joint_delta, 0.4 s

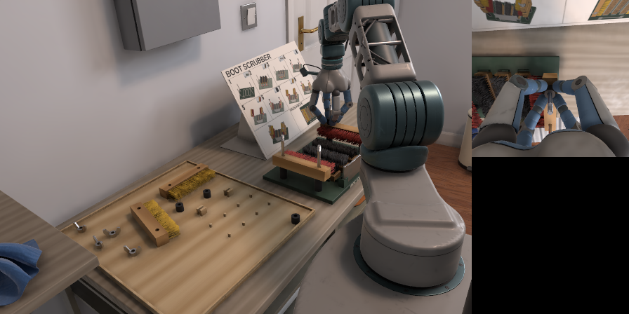R joints 61 -10 48 69 2 63 86, 447 -527 100, -1 -1 -100, -74 -67 1, 21, tips 0 -21 157, 19 0 157, 0 19 157, -20 0 157. Torso joints 579. Base. Camera -45 499 584, 58 -67 -47, -78 -62 -8

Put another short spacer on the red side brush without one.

R488512451463507586493503t500500501i502500500m500503500r498500500
